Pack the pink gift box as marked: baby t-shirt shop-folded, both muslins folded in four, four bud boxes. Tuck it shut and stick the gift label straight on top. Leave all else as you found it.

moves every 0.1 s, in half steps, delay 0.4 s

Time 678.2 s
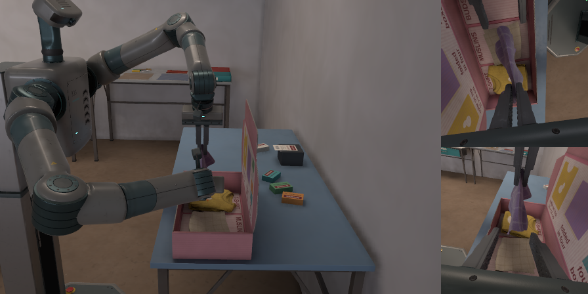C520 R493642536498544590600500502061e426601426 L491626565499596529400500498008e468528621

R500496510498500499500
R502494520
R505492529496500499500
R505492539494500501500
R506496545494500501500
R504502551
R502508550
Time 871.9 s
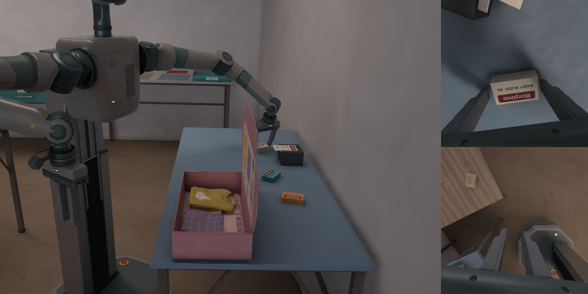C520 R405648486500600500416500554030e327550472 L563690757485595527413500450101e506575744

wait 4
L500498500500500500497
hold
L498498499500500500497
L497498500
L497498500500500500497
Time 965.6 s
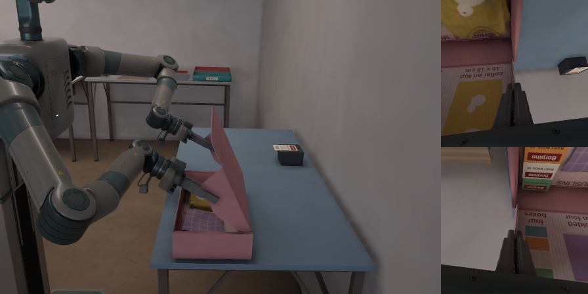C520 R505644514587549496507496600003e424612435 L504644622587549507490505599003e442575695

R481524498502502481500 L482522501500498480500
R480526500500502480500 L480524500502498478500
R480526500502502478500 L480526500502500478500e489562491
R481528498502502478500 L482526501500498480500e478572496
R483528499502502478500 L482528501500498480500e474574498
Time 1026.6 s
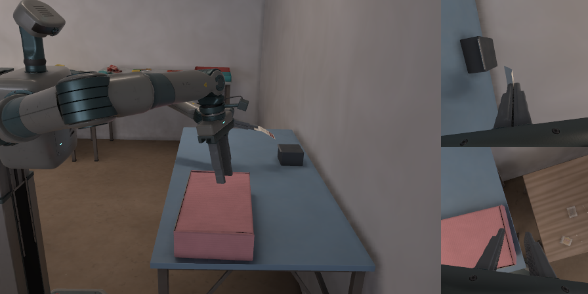C520 R510620501519598499460506409039e439551438 L550643695598521502521402500000e409600720

R507518536499492502500e525504532 L429498399501504498500e502506497
R509518537500492500500e526502535 L433500397e511508493
R508518539500492500500 L434500396e519514489
R508518542500492500500 L438500394e528522484
R510520543499492502500 L439500392498502499500e534526479
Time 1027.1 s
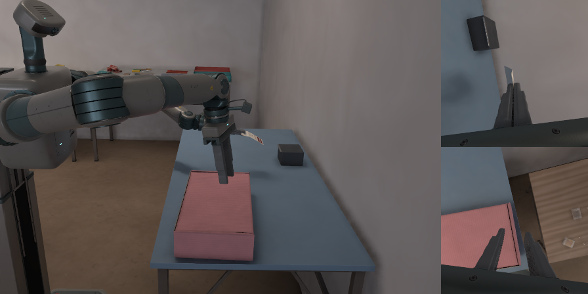C520 R512624508517599499465505406039e444552443 L534644676598520501520402500000e403601723

R510520543499490502500 L442502392e542526475
R510520546499490502497 L442502392
R509520547499490502500 L444504393501502498500
R510520549499490502500 L445504392
R511520551500490503500 L445506392500502500500
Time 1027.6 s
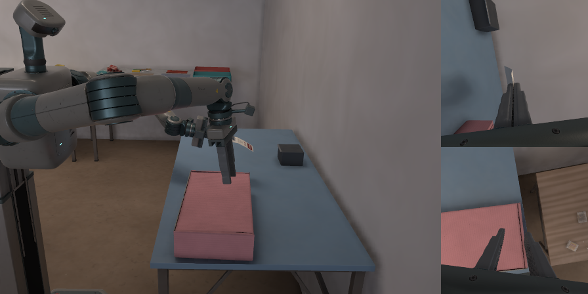C520 R514628517516599499471504405039e449553450 L521644655598520499520402500000e406604721

R512520553500488503500 L447504388500502500500e567548440
R511520554499490502500 L450506388e569550434
R510520556499490502497 L454506386e573554422
R510520559499490502500 L460508385500502500500e573554412
R512520563499488502500 L465510385e570558403
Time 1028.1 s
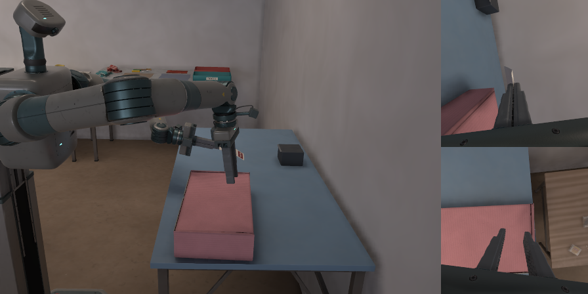C520 R517633527514599499478503403036e455555459 L510646633598519498519402500000e417612713

R513522565499490502500 L469510383e568558396
R511522567499490502500 L475512382e564558388
R510522571500492500500 L478518382500502500500e558556386
R511520574500492500500 L481522381e549554384
R511522577500492500497 L479524383e542552383
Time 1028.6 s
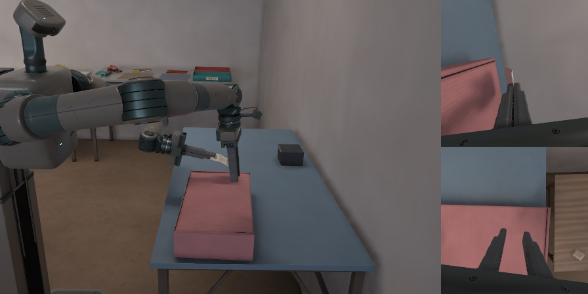C520 R520637539512599499485501401033e461558470 L502648609598519497519402499000e431623697

R513520578499492502500 L480526386e534548385
R511520577 L481526394500502500500e525544393
R509516570500494500500 L484524407e518536405
R507512553 L485518428
R505506536500496500500 L489512449
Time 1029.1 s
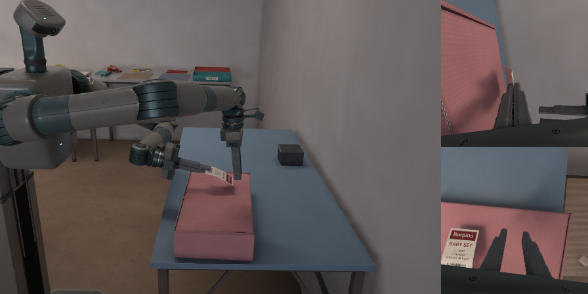C520 R522642554511599499491500400030e466562484 L498652585598519496519402499000e443634673

R502504520
hold
R498500503
hold
L498498499
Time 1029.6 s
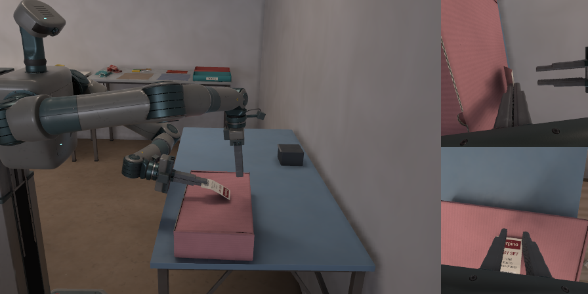C520 R524645566510599499495500400030e468565497 L495656569598519496519402499000e447642655

hold
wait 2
L497500500
hold
hold
R496500499 L500500500
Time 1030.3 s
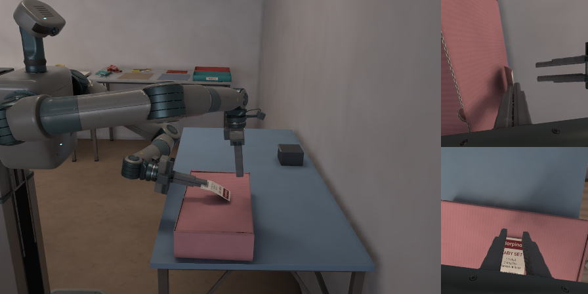C520 R525646567510599499495500400030e469566499 L495657568598520496519402499000e447642653

R496502499 L502500501
R492508501502500501500 L506502502
R487514500500500503500 L508502503
R484520501502500504500 L509504502
R482524501501500506500 L508506503
R482526501e504516505 L506506502
R480526500499498504500e502514504 L502506501500500503500
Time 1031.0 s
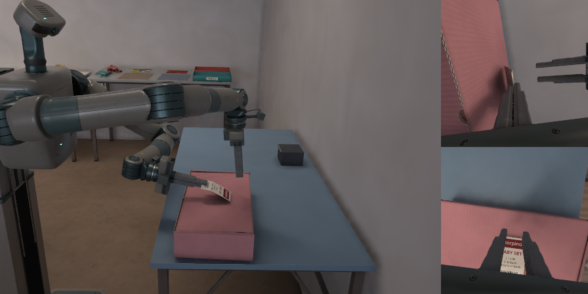C520 R524646567510600499495500400030e469566499 L496657568598519496519402499000e447642654

R480526500499498504500e502514504 L498508499
R480528500 L497508500
R480528500502500504500 L497510500
R482528501 L497510500
R483526499500500503500 L496510499500500503500
